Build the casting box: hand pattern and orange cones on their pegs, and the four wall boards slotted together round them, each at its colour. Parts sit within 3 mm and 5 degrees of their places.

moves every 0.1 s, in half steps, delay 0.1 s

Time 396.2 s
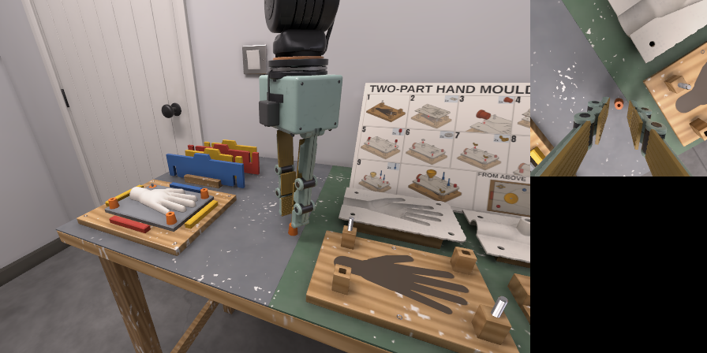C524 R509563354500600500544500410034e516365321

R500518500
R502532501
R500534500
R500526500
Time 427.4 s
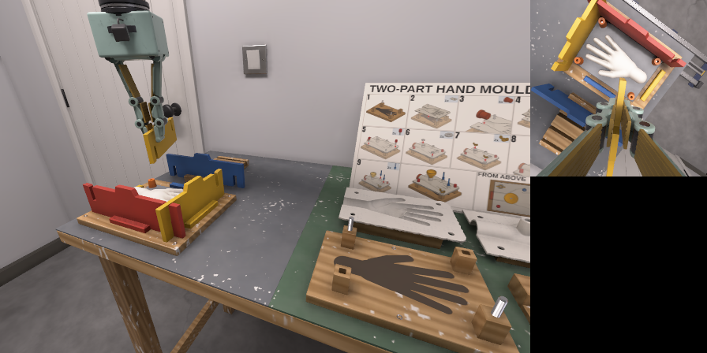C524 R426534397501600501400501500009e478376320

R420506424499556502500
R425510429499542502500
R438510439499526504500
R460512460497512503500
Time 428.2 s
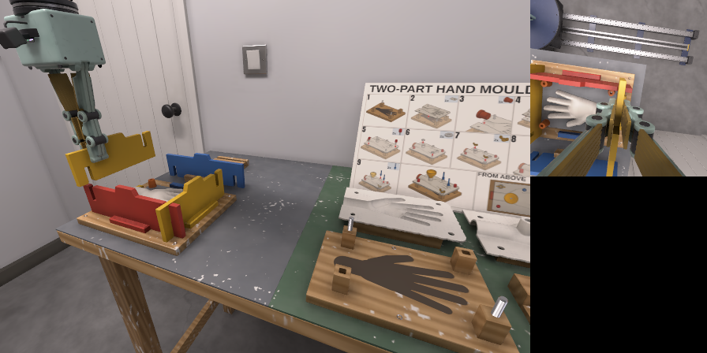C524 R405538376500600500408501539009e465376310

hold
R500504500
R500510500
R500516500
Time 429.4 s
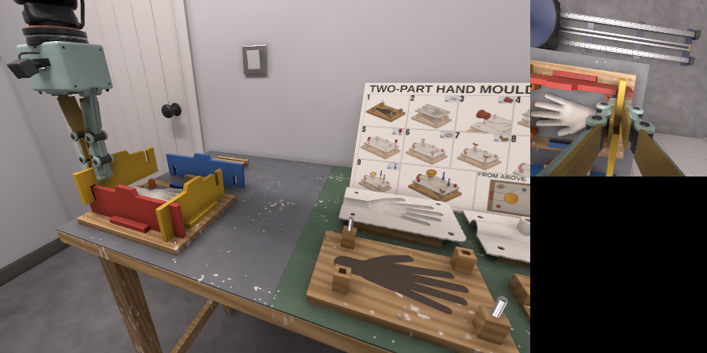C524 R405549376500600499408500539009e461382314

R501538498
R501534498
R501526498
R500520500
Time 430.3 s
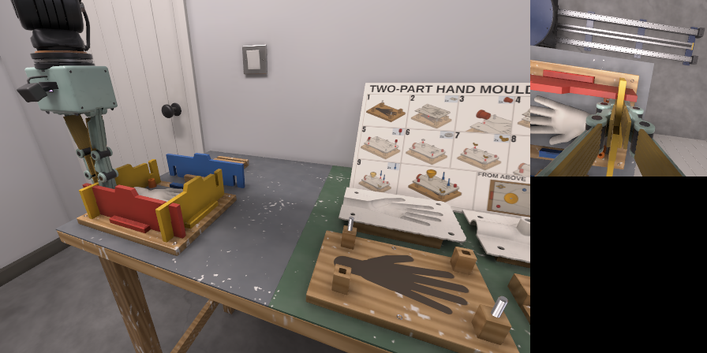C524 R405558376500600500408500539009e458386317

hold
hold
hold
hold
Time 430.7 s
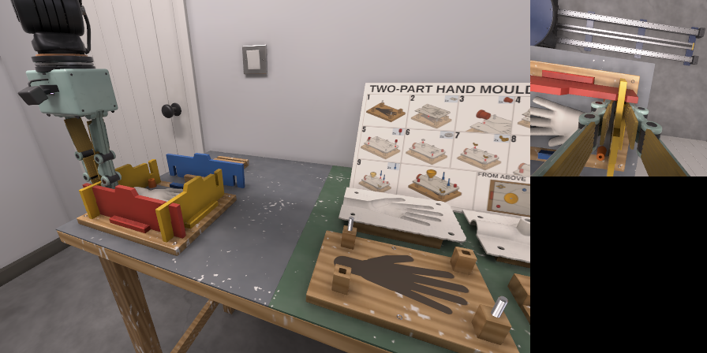C524 R405559376500600500408500539024e458387318

hold
R500480500
R499458502500502500506
R505424504500510500500
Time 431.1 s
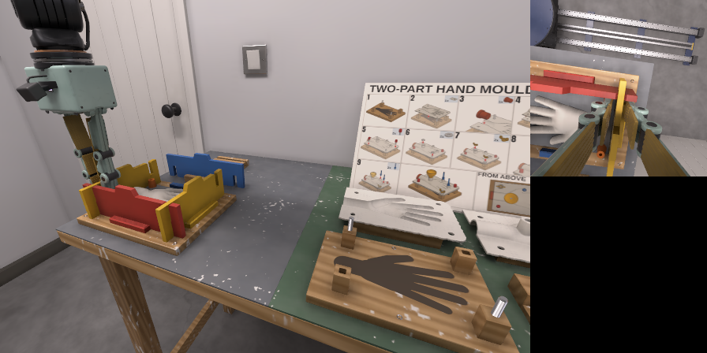C524 R405556376500600500408500539024e458386317

R511406511500520500500
R529410524500542500500
R547436540498560499500
R560468554498568499500
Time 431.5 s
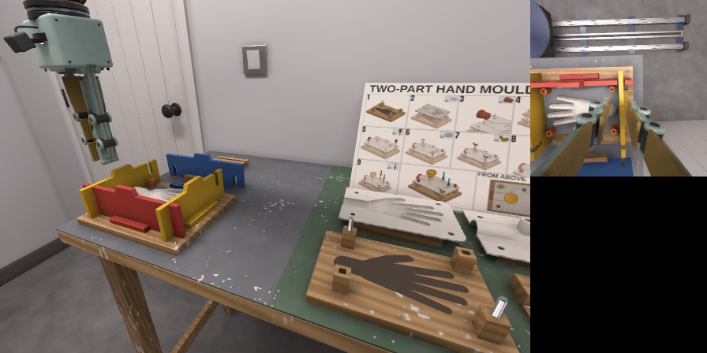C524 R409538380499600501420499559030e466377311

R568488561498570499500
R570506562499570497500
R570514562501570498500
R569516559501570498500
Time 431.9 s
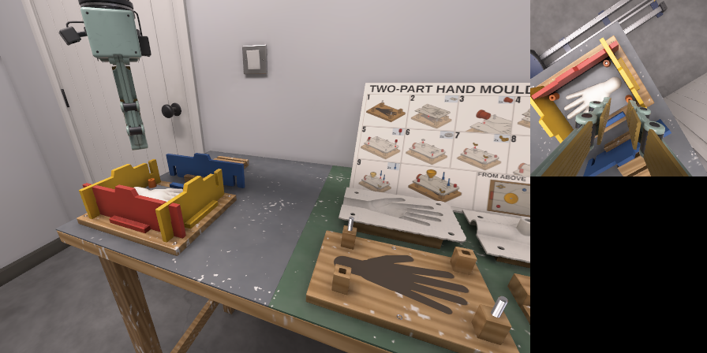C524 R424536393500600499461501592030e475376317

R570518562501568498500
R568524561503568499500
R567526559503566497500
R566526556503556497500
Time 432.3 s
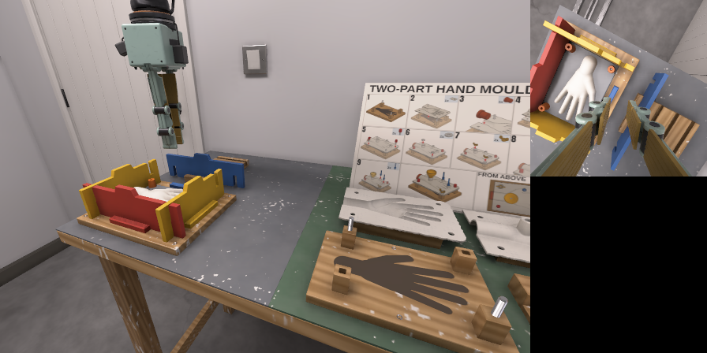C524 R439540406499600499513501599030e482379326

R560528554501544498500
R543526538503524499500
R524524522503508499500
R509512506
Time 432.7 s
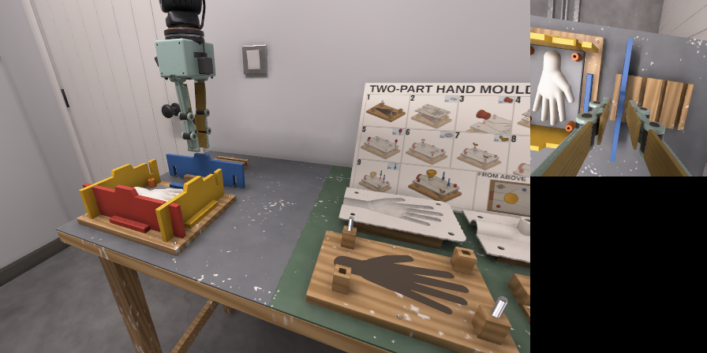C524 R450546416499600499540502592030e488384335

R504504501
hold
hold
R497514501
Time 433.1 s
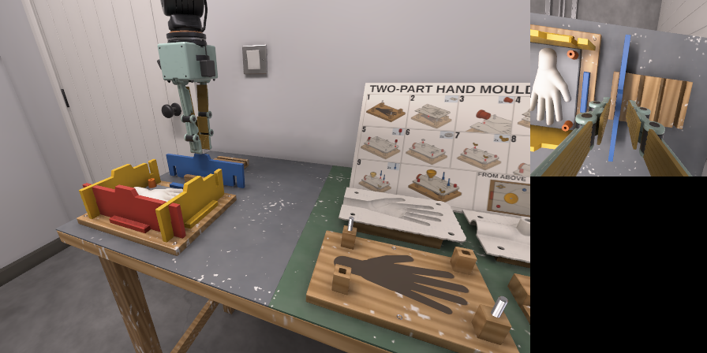C524 R451547416500600500539501592030e488385336

R496530499
R496548499
R498554499
R499544502
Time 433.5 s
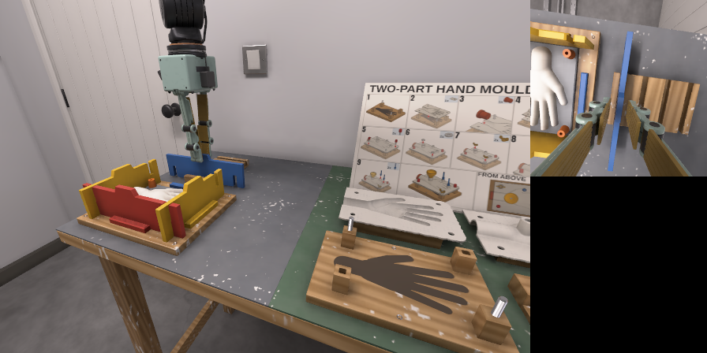C524 R450554416500600499539501592030e487388338

R502528501
R501512498
hold
hold
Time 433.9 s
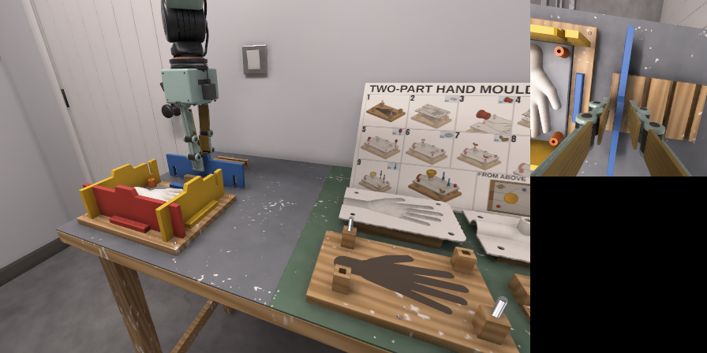C524 R450560416500600500539500592030e485391341

R500498500500500500470
hold
hold
hold
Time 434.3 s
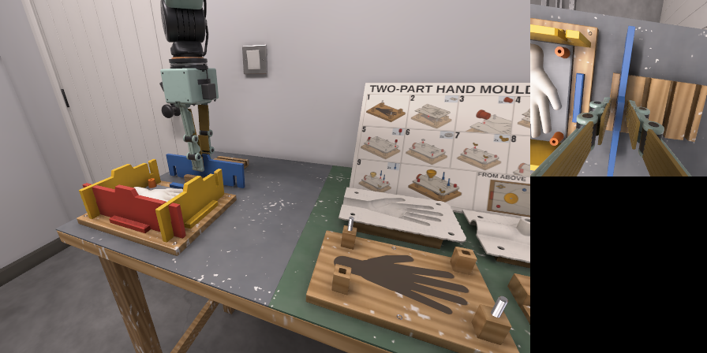C524 R450560416500600500539500592023e485391341

hold
hold
hold
hold
R500488500
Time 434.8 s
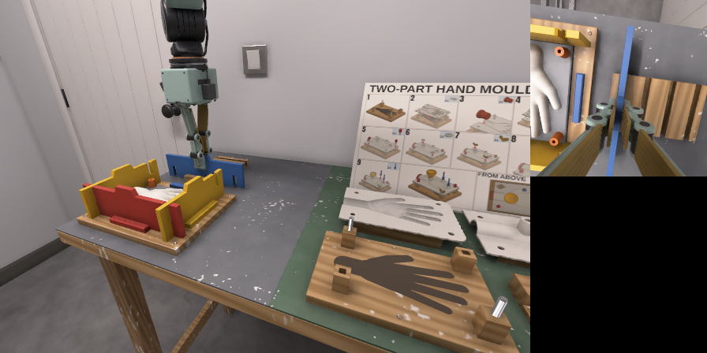C524 R450560416500600500539500592009e485391341

R500472500
R500446500
R501428498
R498424495
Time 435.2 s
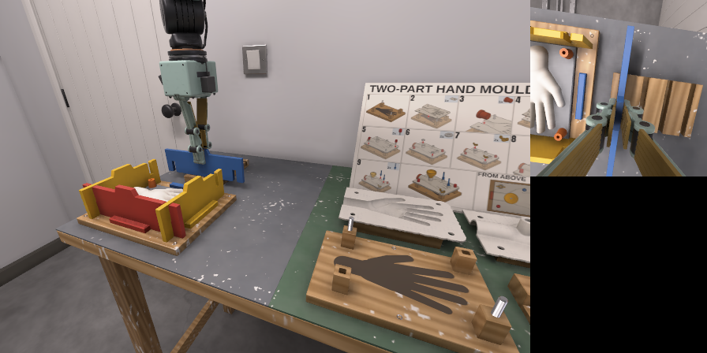C524 R450554416500600500539500592009e487388338

R497434492
R496456494
R498472495
R499488497
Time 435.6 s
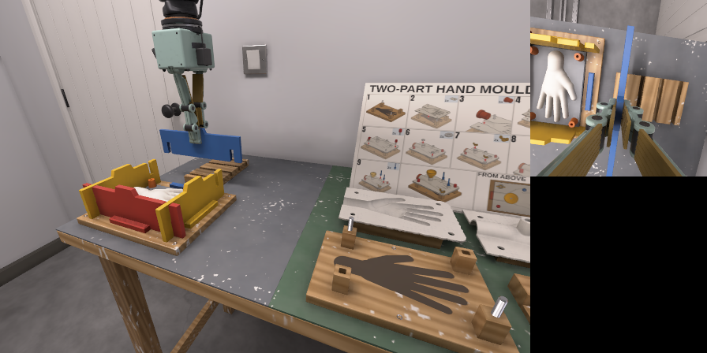C524 R450539415500600500539500592009e489381332

hold
R500500500
hold
R498498499
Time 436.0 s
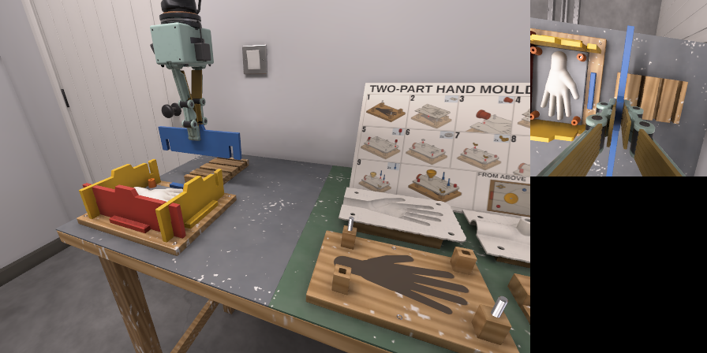C524 R450538414500600500539500592009e489380331

R495492490
R491486475
R479478449
R470478430
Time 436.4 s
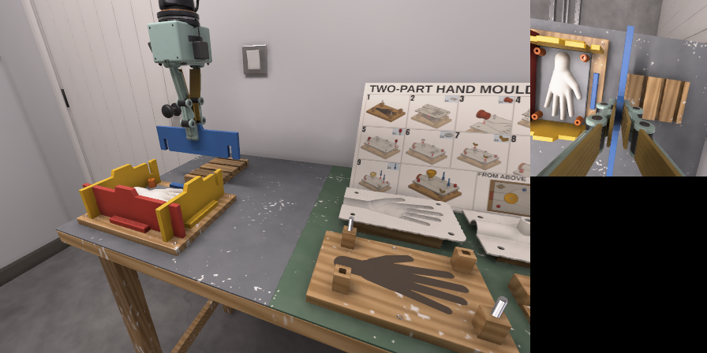C524 R449537412500600500539500592009e489378329

R467488425
R474504436
R483516461
R492520482
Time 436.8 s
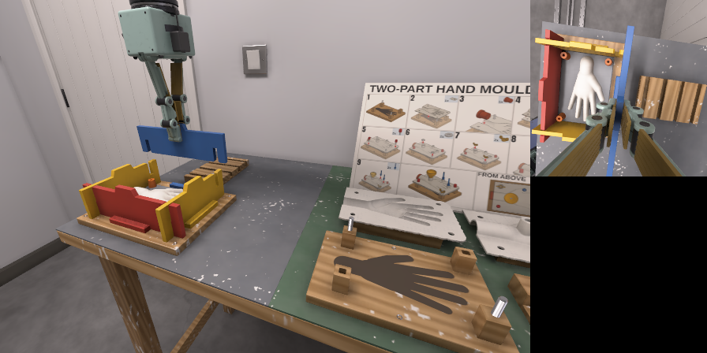C524 R442534397500600502539499592009e486372319

hold
R500504500
R500498500500500500500
hold
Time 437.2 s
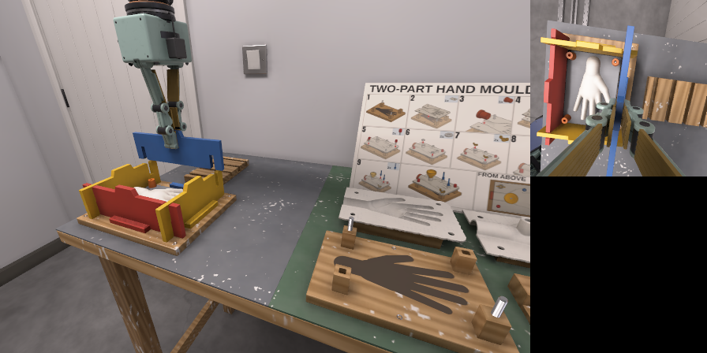C524 R441537395500600499539501592009e485373320

R500500500
R500504500
R500510500
R499516502
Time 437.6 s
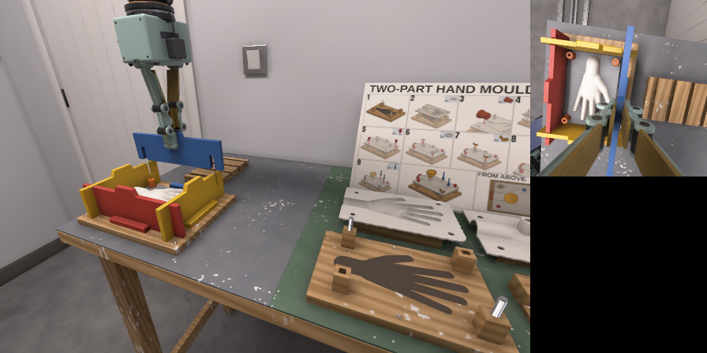C524 R441538395500600500539500592009e485373320

R499520502
R500524500
R501530498
R501534498
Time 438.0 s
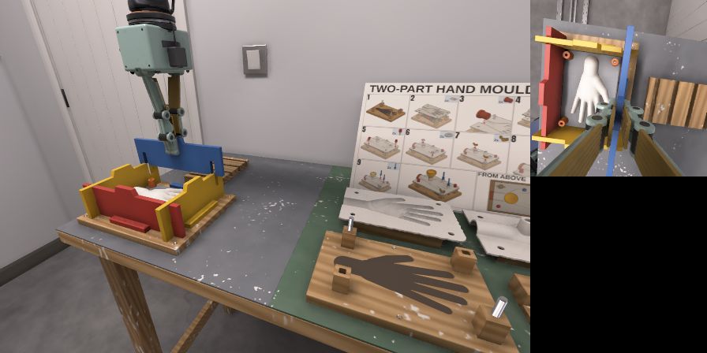C524 R441542395500600500539500592009e484375322

R501538498
R501538498
R501536498
R501536498
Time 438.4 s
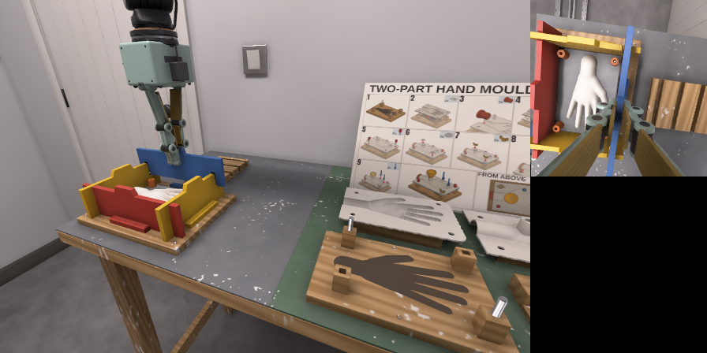C524 R441549395500600500539500592009e482378325

R502538501
R500534500
R500528500
R500522500
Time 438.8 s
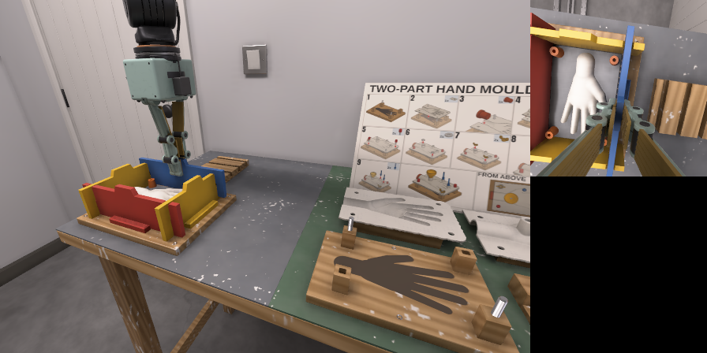C524 R441556395500600500539500592009e480382328

R500518500
hold
hold
R500516500500500500515
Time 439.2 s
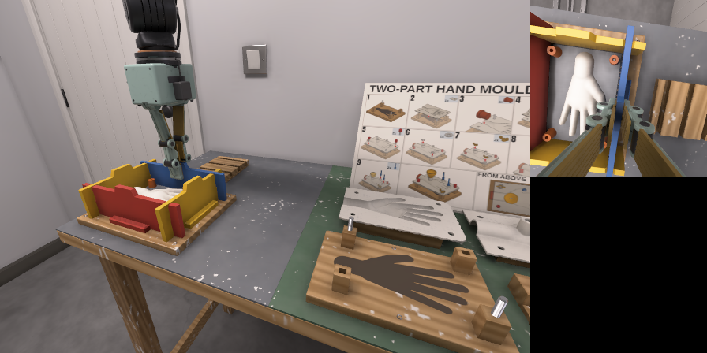C524 R441557395500600500539500592009e479383329

hold
hold
hold
hold
hold
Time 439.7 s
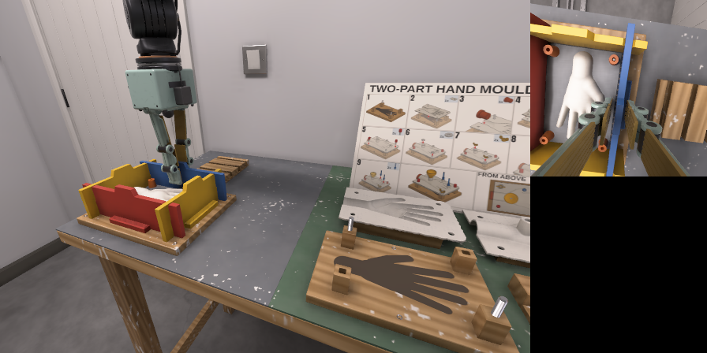C524 R441560395500600500539500592024e479384330

hold
hold
R500480500
R500458500500500500540
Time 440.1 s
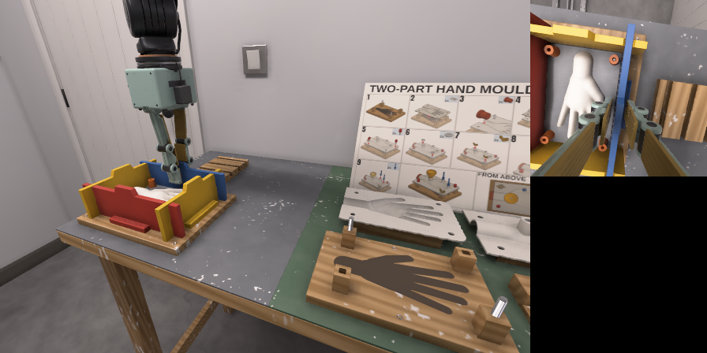C524 R441559395500600500539500592024e479384330

R500424500500500500540
R500402500500500500540
R500390500500500500540
R500398500498500499540
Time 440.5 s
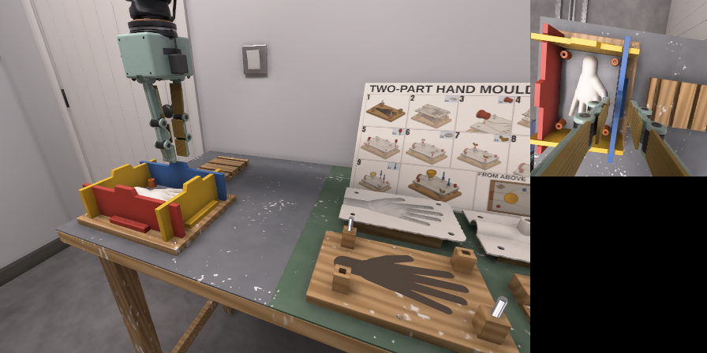C524 R441541395500600501539499592041e483376322

R500428500498500499540
R500456500498500499540
R500480500498500499540
R499496502498500499540
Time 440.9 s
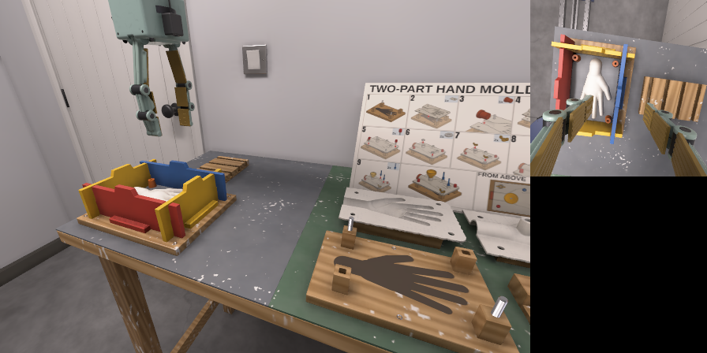C524 R441527395500600501539500592099e488368315

R499502502498500499540
R500502500500500500540
R500500500500500500540
R500500500500500500527
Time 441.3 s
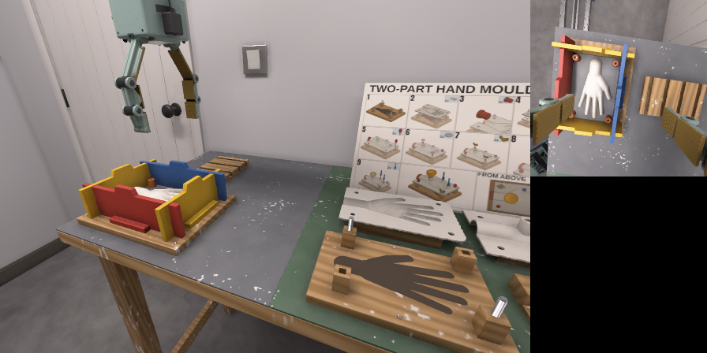C524 R441527395500600500539500592156e488369315

hold
hold
hold
hold
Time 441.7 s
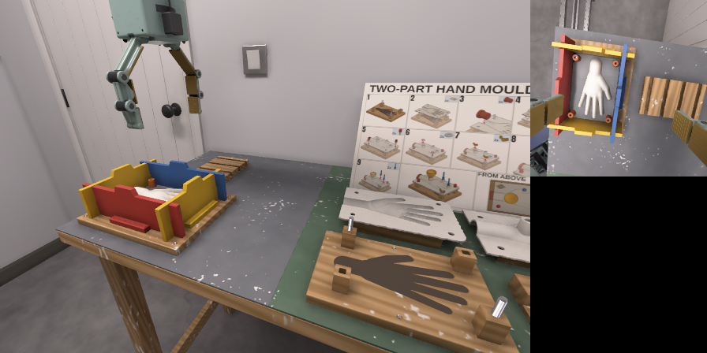C524 R441527395500600500539500592176e488369315

hold
hold
hold
hold
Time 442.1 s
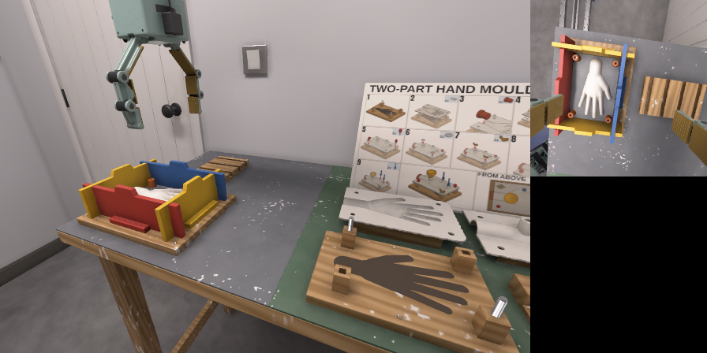C524 R441527395500600500539500592176e488369315

hold
hold
hold
hold
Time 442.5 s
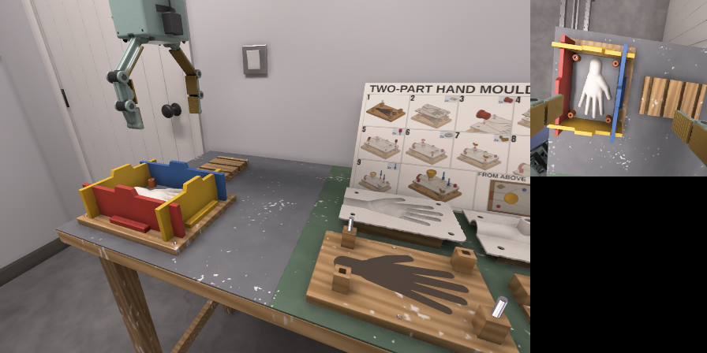C524 R441527395500600500539500592176e488369315

done
